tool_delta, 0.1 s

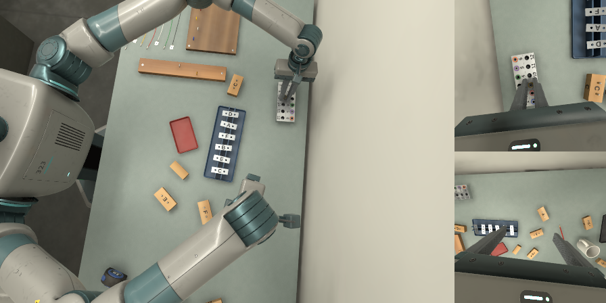R 43 695 -36, 0 100 0, -29 0 -96, 128. L 225 930 358, -3 97 -26, -100 0 8, 15. Base. Camera 1779, 1 99 16, 100 -1 0

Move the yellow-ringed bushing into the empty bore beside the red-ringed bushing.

R500500500500500500500 L497500511500500500494 B500500500
